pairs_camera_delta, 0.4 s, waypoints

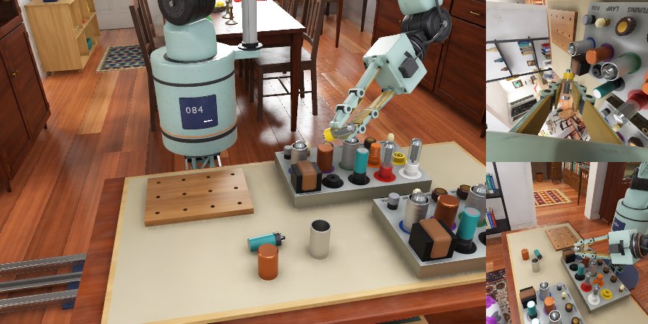R 231 -82 938, -64 73 -23, 62 67 42, 26. Base. Camera 617, -3 -86 -52

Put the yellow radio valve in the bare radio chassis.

position x=+58 y=-17 z=+19 rotation rx=-15.7 ry=+20.6 rz=+1.9 grip=-9 | base forward=+0 left=+0 turn_left=+0.0
